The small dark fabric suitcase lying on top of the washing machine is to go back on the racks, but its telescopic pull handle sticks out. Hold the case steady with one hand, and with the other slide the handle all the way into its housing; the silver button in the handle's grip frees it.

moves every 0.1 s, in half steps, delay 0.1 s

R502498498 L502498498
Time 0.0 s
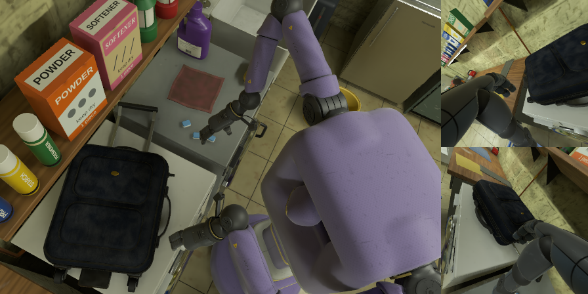C563 R532770392500600500406500467082t517489604i526592607m507592607e572672448 L512752297499600500594501533083t517511604i526408607m507408607e573722240

Lt509494502i500497499m500497499
Lt536472499i500489497m500489497
R504496499 L504496499t550447486i500473488m500473488
Lt538428469i500473486m500473486
Lt501426460i500479486m500479486
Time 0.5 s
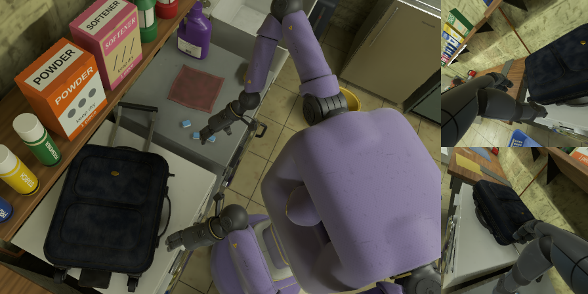C563 R532770392500600500406500467082t517489604i526592607m507592607e572672448 L512752297499600500594501533063t569463593i526384597m507384597e573722240

Lt483449471
Li500493493m500493493
Lt491493497i500495495m500495495
Lt495497499i500496496m500496496
Rt509506502i500503499m500503499
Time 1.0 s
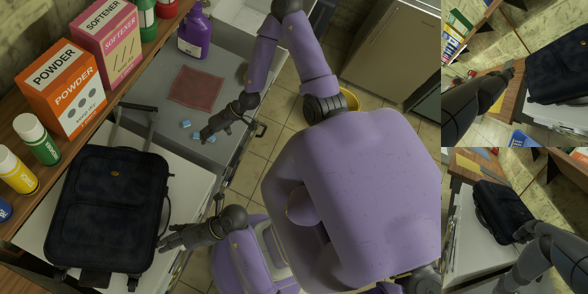C563 R532770392500600500406500467082t517489604i526592607m507592607e572672448 L512751297499600500594501533026t554413563i526371585m507371585e573722240

Rt536528499i500511497m500511497
Rt550554486i500527488m500527488
Rt538572469i500527486m500527486
Rt501574460i500521486m500521486 Lt500500501
Rt483550471
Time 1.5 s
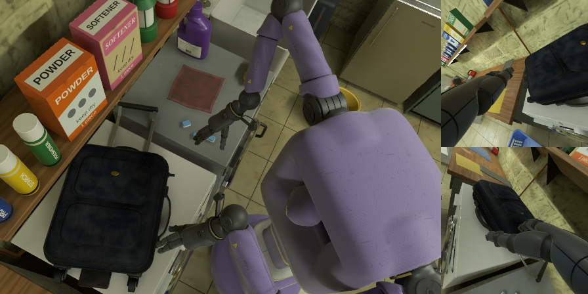C563 R532770392500600500406500467042t572563577i526621593m507621593e572672448 L512752297499600500594501533026t552412563i526370585m507370585e573722240

Ri500507494m500507494 Lt499500500
Ri500505495m500505495
Rt495503499i500504496m500504496
R502500498t498501500 L502500498
R502508498e509520508 L502510498e503528507
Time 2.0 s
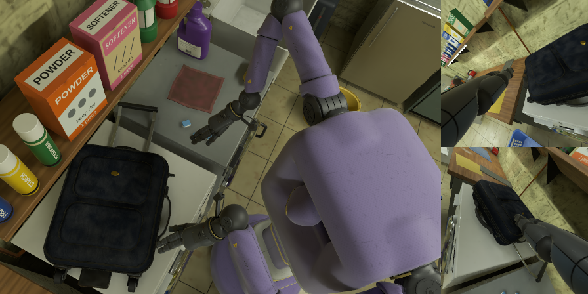C563 R532770392500600500406500467026t553588564i526629585m507629585e572672448 L512752297499600500594501533026t551412563i526370585m507370585e573722240

R504520501t501500500e512536511 L504522499e506550511
R504530499e512546509 L504532499e505562513
R502540498e507554508 L502538498e504564511
R502550498e505562507 L502550498e506572511
R502550498i500498502e503560507 L502550498e506568511
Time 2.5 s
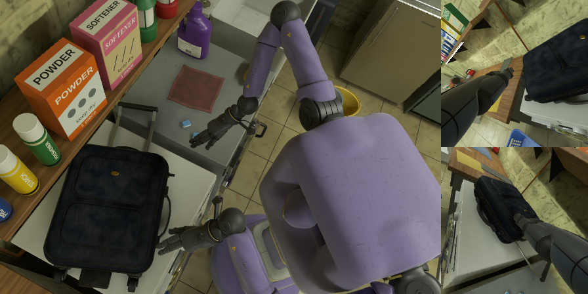C563 R532781392500600500406500467027t554587564i526630585m507630585e575685451 L512762297499600500594501533026t551412563i526370585m507370585e575739243

R502542498e505554505 L504544499e504560509
R502538500i500501499e509552506 L504538499e502554509
R502536498t498501500i500501499e507550506 L502534498e500550508
R502536498e502544502 L504534499e499548506
R502540498500500498500t498501500e498542500 L502538498e499550506
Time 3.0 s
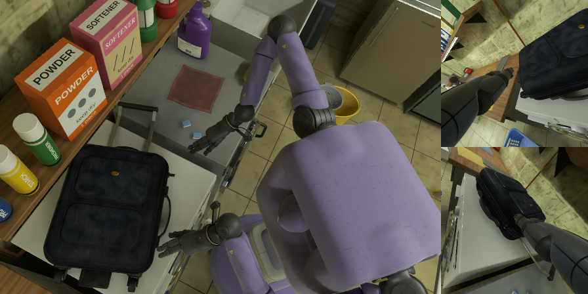C563 R531792392500600500406500467027t553588563i526630584m507630584e576699452 L512773297499600500594501533026t551412563i526370585m507370585e575754245

R502544498t499500500i500500499m500500499e494544499 L502540498e500554508
R500542498500500498500t500500499e492542498 L502538498e500554508
R502540498t499500500e492542498 L504538501e498552508
R502538498502500498500e495540497 L504536499e499550506
R502540498e493540496 L502536498e499552506
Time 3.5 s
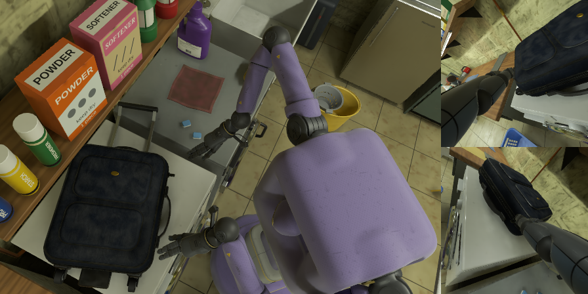C563 R531804392502600500406502467027t551588563i526630584m507630584e575710451 L512784297499600500594501533026t551412563i526370585m507370585e575768246

R500544498500500498500e491544496 L502540498e498554508
R500546498500500498500e490546498 L502542498e500556508
R500544498500500498500e490544498 L502538498e500554510
R502540500500500498500e491538496 L504534501e498552510
R502542500500500498500e491540496 L504534501e499556512
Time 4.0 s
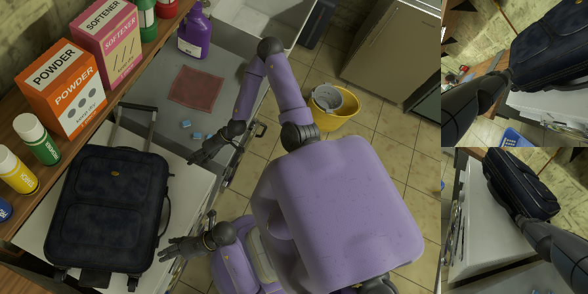C563 R531817392504600501406504467027t551588563i526630584m507630584e572721451 L512796297499600500594501533026t551412563i526370585m507370585e575783248

R500540498502500498500e491538496 L504534499e499556514
R500530498e493530494 L502526498e497554514
R502516498500500498500e497516495 L502512498e499538516
Le503520513
hold
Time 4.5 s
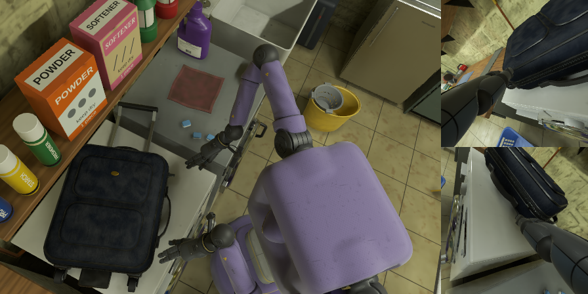C563 R530824392505600502406506467027t551588563i526630584m507630584e571727450 L512801297499600500594501533026t551412563i526370585m507370585e575794252

hold
hold
R502500498
R500500502
R493498515 L500494500500502500500
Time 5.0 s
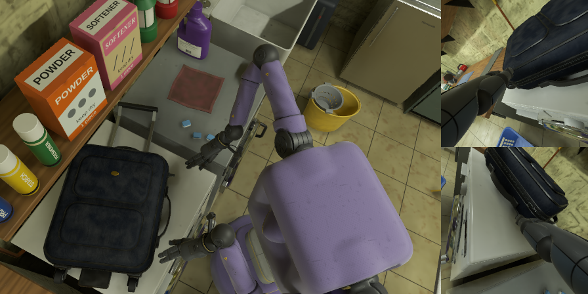C563 R530824392505600501406506467027t551588563i526630584m507630584e571727450 L512801297499600500594501533026t551412563i526370585m507370585e575794252

R481496533500502500500 L496490501e489486494
R467494552500504500500 L489486502502504502500e486478491
R455490568500506500500 L483486503500506502500e486476491
R449486579502508498500 L479486504500508502500e482470488
R443484586502508498500 L474488505499510504500e481466486
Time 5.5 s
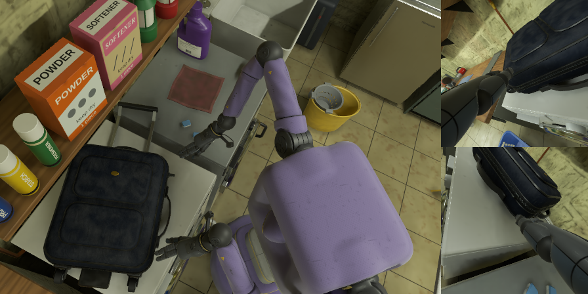C563 R520823407506600502405506471027t551588563i526630584m507630584e573720448 L508799298498600500596502529026t551412563i526370585m507370585e572789250

R441480588500510498500 L469490504501512504500e481464484
R441478588500510498500 L464490505501514504500e481462484
R441478586500510498500 L462492506499516504500e481462486
R441476586502512498500 L462494504499518506500e482462486
R441476586502512498500 L462494504501518506500e486462489
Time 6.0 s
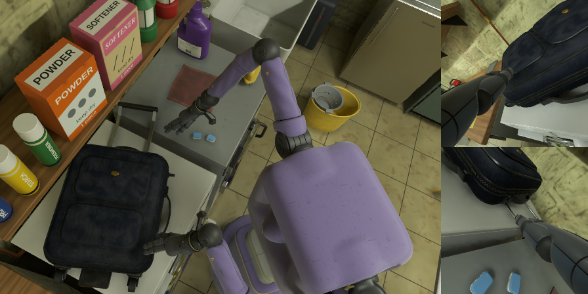C563 R504818431509600501402509480027t551588563i526630584m507630584e565712441 L497797300494600499599506515026t551412563i526370585m507370585e567779246

R443478586500510498500 L462494504501516506500e487462493
R443484586500510498500 L462496506501514504500e486464499
R441488588502510498500 L462496506499514504500e487464501
R441494588502510498500 L466496507499512504500e489464506
R443504584502508500500 L472496506501508504500e490468508
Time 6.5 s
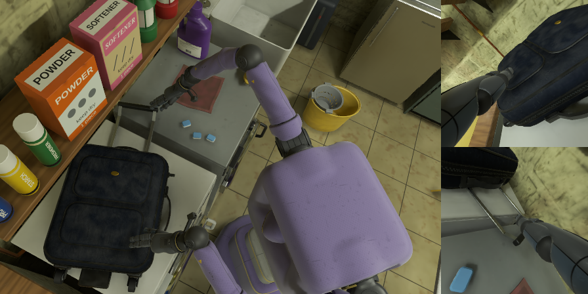C563 R487814454511599501401511489027t551588563i526630584m507630584e551716434 L486796302490600500600510501026t551412563i526370585m507370585e563769245

R449518575502506500500 L478498506502506502500e492476511
R458526563500506500500e468590506 L485496505e493480513
R472524545e483578511 L489496504e493484513
R488518528 L493498503e496486509
R498508512
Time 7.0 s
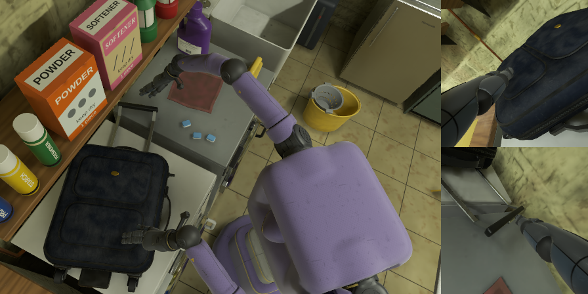C563 R477821469512599500401512493027t551588563i526630584m507630584e544735436 L481796304490599501599510499026t551412563i526370585m507370585e562764247

hold
R502496498502500500500
hold
hold
hold
R505494497
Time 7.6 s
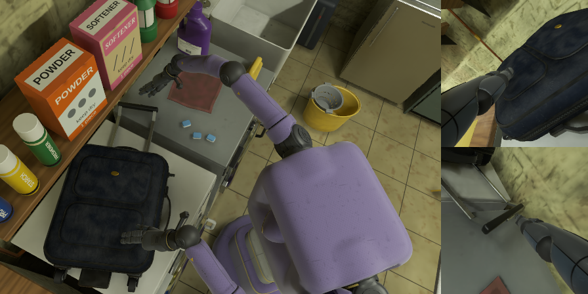C563 R477821470512599501401512493027t551588563i526630584m507630584e543736435 L481796303490599501599510499026t551412563i526370585m507370585e561763248

L505496497
R507492495 L507494497
R507492495
hold
hold
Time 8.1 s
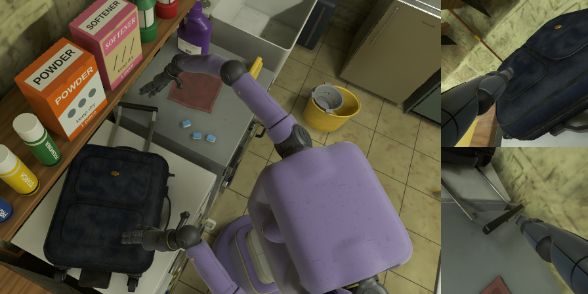C563 R477821469512599501401512493027t551588563i526630584m507630584e544735436 L482796303490599501599510499026t551412563i526370585m507370585e562763247

hold
R503502495 L502510498e500496502
R504510493 L502524498e500494500
R504514493 L503532496e498494500
R504512493 L504534499e500496500
R502512492 L505536503e501506506
